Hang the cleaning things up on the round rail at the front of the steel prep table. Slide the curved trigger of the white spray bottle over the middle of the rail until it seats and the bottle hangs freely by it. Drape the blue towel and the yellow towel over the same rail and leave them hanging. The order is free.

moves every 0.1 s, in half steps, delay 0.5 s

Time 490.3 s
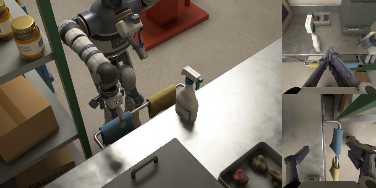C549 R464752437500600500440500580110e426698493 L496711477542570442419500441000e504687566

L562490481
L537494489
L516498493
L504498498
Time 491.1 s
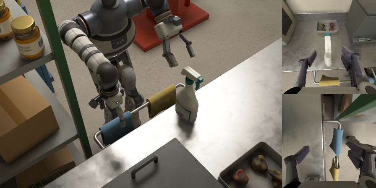C549 R464752437500600500440500580110e426698493 L529707468541569440417500444075e517694564

L518528474497490498480
L523540465
L525538466498496499473
L520530475
L513520482
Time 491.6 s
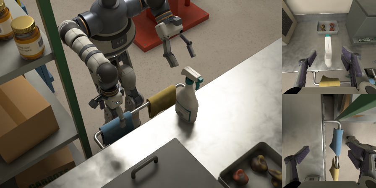C549 R464752437500600500440500580110e426698493 L529707467541568440418500443075e517694564

L506510490
hold
hold
L500500500500500500460
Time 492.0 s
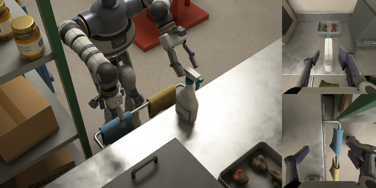C549 R464752437500600500440500580110e426698493 L534715461545567441421500439048e515699558

L500500500500500500460
L500500500500500500460
hold
L500500500500500500463
L500500500
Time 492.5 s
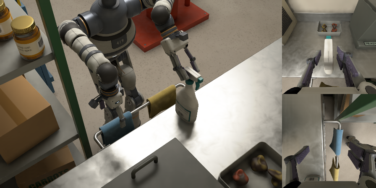C549 R464752437500600500440500580110e426698493 L535716459545567441420500439048e514701556

hold
hold
L490480508
L478462517
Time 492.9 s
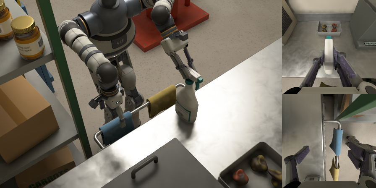C549 R464752437500600500440500580110e426698493 L535716459545567441421500439023e514701556

L449454530502500501500
L419462538502500501500e489466522
L404480540503500502500e489470522
L400490538502500504500e485470521
L401500536504500505500
L402498539505500503500
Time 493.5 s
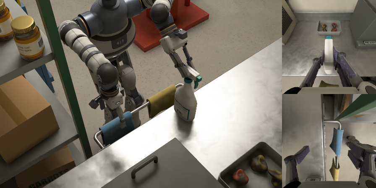C549 R464752437500600500440500580110e426698493 L534714461544568442420500439024e512700557

L399494540505500503500
L399496540505500503500
L400502538505500503500
L407514535502500504500
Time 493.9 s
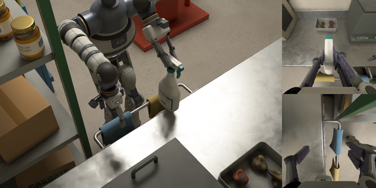C549 R464752437500600500440500580110e426698493 L516709468543570443420500439024e510694561

L426546530502500504500e492498502
L450578526e513506494
L476602516
L489610510
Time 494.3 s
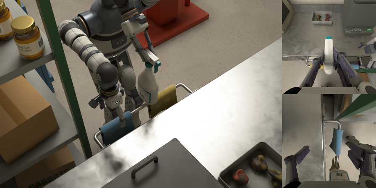C549 R464752437500600500440500580110e426698493 L495709476541574446420500439024e502689564

L496610507
L499608506e514528476
L503600499e515534472
L507588492
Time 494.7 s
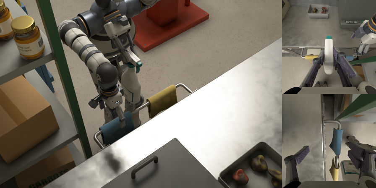C549 R464752437500600500440500580110e426698493 L480718482540574446420499440024e499688564

L508562491
L506548494
L504522498
L503506499
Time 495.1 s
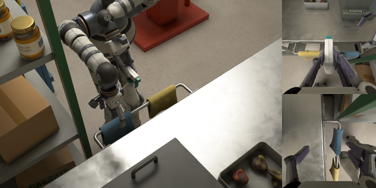C549 R464752437500600500440500580110e426698493 L479742483540574446420498439024e503692562

hold
hold
hold
Le512516491
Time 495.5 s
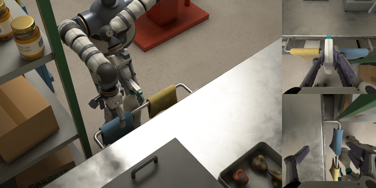C549 R464752437500600500440500580110e426698493 L480756481540575447420499439024e505697557

Le526532483
L499498502e537554473
Le535562472
Le531568472
Le523564477
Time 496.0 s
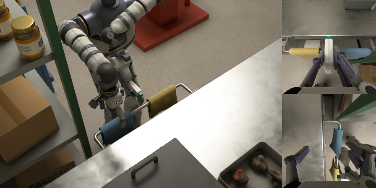C549 R464752437500600500440500580110e426698493 L481758481539575448420500439024e505698557

L502512497500500500500
L505524491497500498500
L509538489495500497500
L509544489497500498500
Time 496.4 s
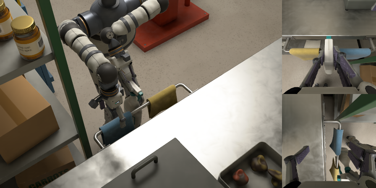C549 R464752437500600500440500580110e426698493 L481758481540575448420500439023e511707552

L507542492498500496500
L501536498
L498530503499500497500e499520495
L497528505498500499500
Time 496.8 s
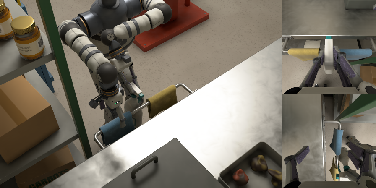C549 R464752437500600500440500580110e426698493 L481761480541574446421500439024e514717549

L498526503495500497500
L498524503492500493500e497520493
L498518503492500490500e492520493
L498518503489500491500
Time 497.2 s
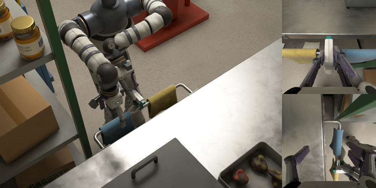C549 R464752437500600500440500580110e426698493 L483770478542571444420499439023e514720548

L499514502492500493500
L499512502494500494500
L498504503498500496500
hold
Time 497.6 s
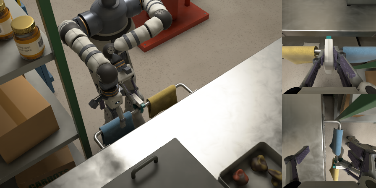C549 R464752437500600500440500580110e426698493 L483776478545567441420499439023e514724547

hold
L498500503500500500526
hold
hold
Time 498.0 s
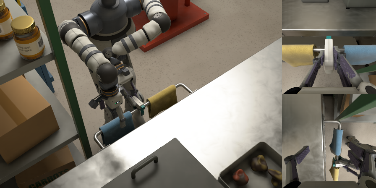C549 R464752437500600500440500580110e426698493 L483780478548560436420500440024e512727546

hold
hold
hold
L500498500
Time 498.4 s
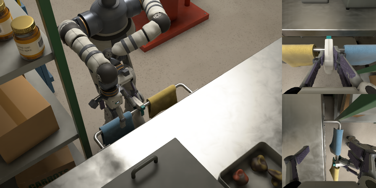C549 R464752437500600500440500580110e426698493 L483781478548560436420500440024e512727546

L500480500
L501454503500500500504
L505430508502500501500e513462513
L512416514503502502519e526458518
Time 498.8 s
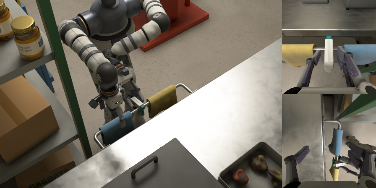C549 R464752437500600500440500580110e426698493 L482780479548559436420500440050e512727546

L527414521510506506500e550456530
L541420529515512509533e568458538
L550422533519514511500e574460547
L552430534519514511506e570470547
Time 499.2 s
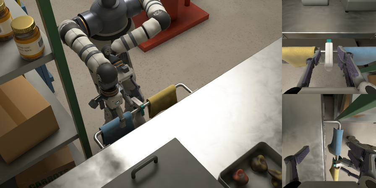C549 R464752437500600500440500580110e426698493 L482774479548560436420500440050e512724546

L543440526515510509500
L531460519510506506500
L515480509505504503500
L507492504
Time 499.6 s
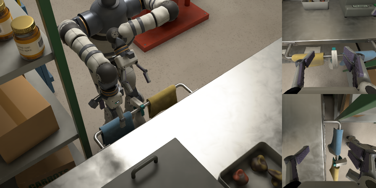C549 R464752437500600500440500580110e426698493 L488758484541567438416500445084e521715552

hold
hold
hold
hold
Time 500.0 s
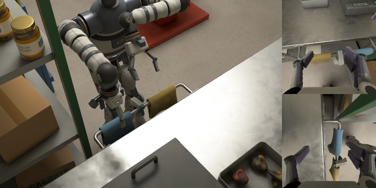C549 R464752437500600500440500580110e426698493 L496747489532574441413499451090e532710560

hold
hold
hold
hold
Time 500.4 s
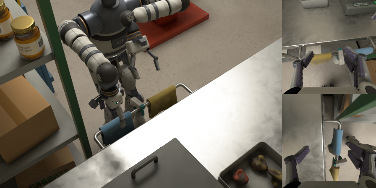C549 R464752437500600500440500580110e426698493 L496747489532575442413500452090e533710561

hold
hold
hold
hold
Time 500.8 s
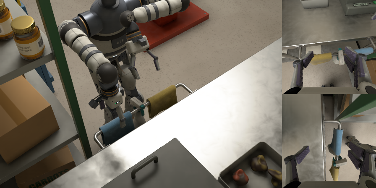C549 R464752437500600500440500580110e426698493 L496747489532575442413500451090e533710561

done
